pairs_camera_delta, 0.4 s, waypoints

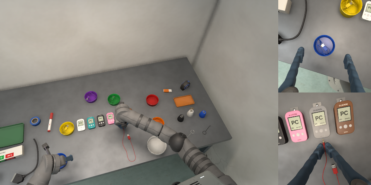R -108 221 1312, -8 44 90, 96 -20 18, 4. L -442 384 1086, -23 29 93, 91 -27 32, 124. Camera 1227, 4 -56 -83

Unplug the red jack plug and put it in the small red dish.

R: position x=+30 y=-37 z=-135 rotation rx=+1.4 ry=-5.4 rz=-5.6 grip=-4 | L: position x=+0 y=+0 z=+0
